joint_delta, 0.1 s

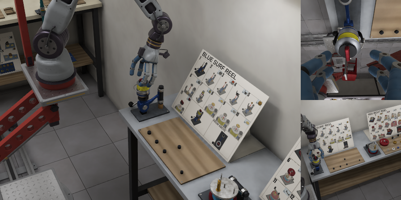R joints 32 23 122 -13 55 69, 537 -234 191, -37 2 -93, -3 -100 -1, 75, tips 19 -45 147, 18 46 147, -18 45 146, -18 -46 147. Torso joints 481. Base. Camera -119 -1538 1105, 39 72 -58, 88 -47 1

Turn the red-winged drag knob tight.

R501503493495510502501t500500500i500500500m500499500r500500500
